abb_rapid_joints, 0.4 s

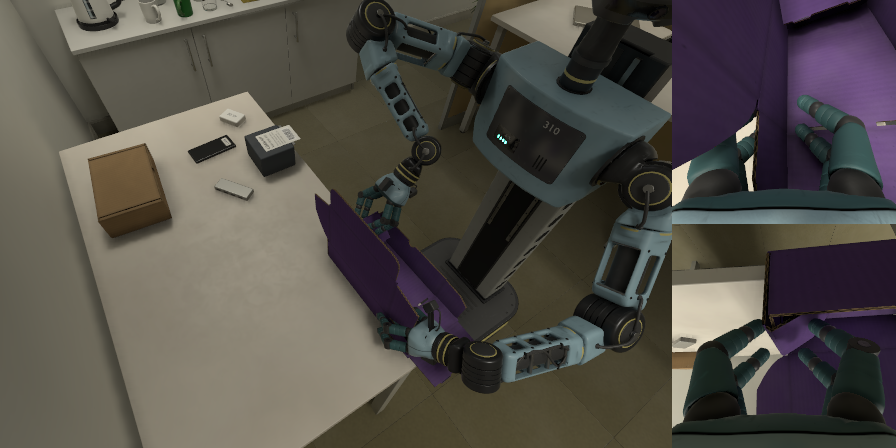R joints 116 34 -132 137 39 -69 31, 440 -117 880, 67 1 -74, 2 100 4, 43, tips 18 -26 131, 19 33 131, -19 25 130, -19 -25 130. L joints 25 31 -23 86 88 -69 4, 538 110 835, 21 -83 -52, -95 -4 -31, 26, tips 19 21 131, 19 -21 131, -19 -21 131, -19 21 131. Torso joints 640. Base. Camera 826 298 1618, -34 -49 -80, -84 54 3
T_ROB_R: MoveAbsJ [115.5,34.1,-132.5,137.2,39.3,-69.3,30.9], vmax, fine, tool0;
T_ROB_R: g_MoveTo 43.2;
T_ROB_R: Set_thumb [18.5,-26.3,130.6];
T_ROB_R: Set_index [18.6,33.2,131.1];
T_ROB_R: Set_middle [-18.6,24.6,130.2];
T_ROB_R: Set_ring [-18.6,-24.9,130.4];
T_ROB_L: MoveAbsJ [25.5,30.8,-22.6,85.8,88.1,-69.2,4.2], vmax, fine, tool0;
T_ROB_L: g_MoveTo 25.9;
T_ROB_L: Set_thumb [18.6,21.1,131.0];
T_ROB_L: Set_index [18.6,-21.0,131.2];
T_ROB_L: Set_middle [-18.6,-21.1,131.4];
T_ROB_L: Set_ring [-18.6,21.3,131.2];
Set_torso [640.2];
Set_base [0.0,0.0,0.0];

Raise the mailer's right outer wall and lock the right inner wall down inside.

T_ROB_R: MoveAbsJ [116.2,37.1,-130.1,132.7,51.2,-62.0,18.6], vmax, fine, tool0;
T_ROB_R: g_MoveTo 44.2;
T_ROB_R: Set_thumb [18.5,-26.7,130.7];
T_ROB_R: Set_index [18.6,34.3,131.7];
T_ROB_R: Set_middle [-18.6,26.0,130.6];
T_ROB_R: Set_ring [-18.6,-26.2,130.8];
T_ROB_L: MoveAbsJ [25.0,30.2,-22.9,84.5,87.8,-68.6,2.5], vmax, fine, tool0;
T_ROB_L: g_MoveTo 11.4;
T_ROB_L: Set_thumb [18.6,20.6,131.1];
T_ROB_L: Set_index [18.6,-15.7,129.2];
T_ROB_L: Set_middle [-18.6,-21.0,131.5];
T_ROB_L: Set_ring [-18.6,48.8,133.2];
Set_torso [638.3];
Set_base [0.1,0.0,0.0];
